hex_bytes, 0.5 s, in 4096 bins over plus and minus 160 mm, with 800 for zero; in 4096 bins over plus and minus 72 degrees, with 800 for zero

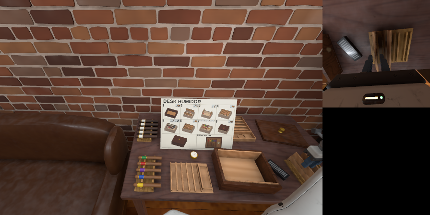R 701 622 326, 0 100 -1, 100 0 -3, 22. Base. Camera 707, 0 64 77, 100 0 0

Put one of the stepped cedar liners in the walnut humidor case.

800800800800800800FFF800800800
